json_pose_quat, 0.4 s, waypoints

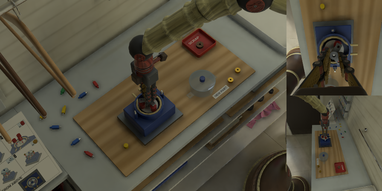R 615 361 167, -1 -1 -100, 99 -17 -1, 21. Camera -20 1000 1563, 39 -38 -84, -76 -64 -7
{"arm": {"position": [0.615, 0.361, 0.167], "rotation": [0.000, -0.765, -0.644, 0.006], "gripper": 0.021}}

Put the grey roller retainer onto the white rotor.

{"arm": {"position": [0.615, 0.361, 0.159], "rotation": [0.001, -0.765, -0.644, 0.004], "gripper": 0.011}}
